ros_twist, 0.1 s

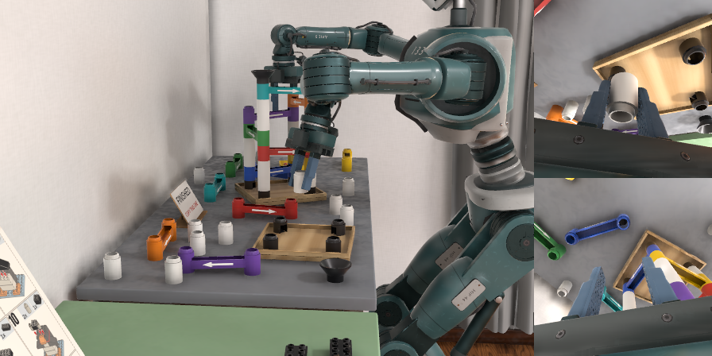R 468 -363 223, 0 1 -100, -91 41 0, 46. L 382 148 116, 23 25 -94, -74 67 0, 31. Base. Camera 263 1747 486, 12 -97 -22, -99 -12 -1

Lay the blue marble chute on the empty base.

right_twist: {linear: {x: 0.056, y: -0.041, z: -0.145}, angular: {x: 0.01, y: -0.04, z: -1.50}}
right_gripper: {position: 0.046}
left_twist: {linear: {x: 0.072, y: 0.238, z: -0.004}, angular: {x: 0.05, y: 0.01, z: 1.12}}
left_gripper: {position: 0.000}
cmd_vel: {linear: {x: 0.000, y: 0.000}, angular: {z: 0.00}}
